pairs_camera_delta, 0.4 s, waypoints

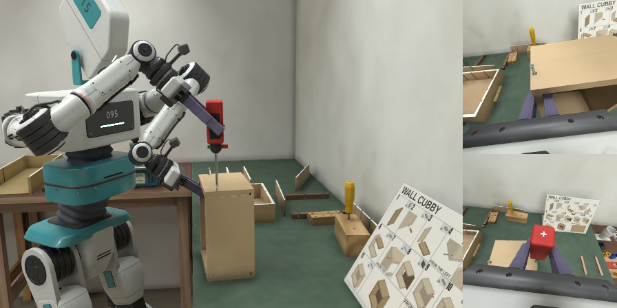R -33 -67 1166, 73 67 15, 2 20 -98, 42. L -51 135 1389, 82 52 24, 16 19 -97, 15. Base. Camera 577, -2 -98 -20

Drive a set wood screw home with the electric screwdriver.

R: position x=+3 y=+8 z=+0 rotation rx=-0.1 ry=+0.1 rz=+0.6 grip=-40 | L: position x=+1 y=+1 z=+0 rotation rx=-0.1 ry=+0.0 rz=+0.0 grip=-15 | base forward=+0 left=+0 turn_left=+0.0
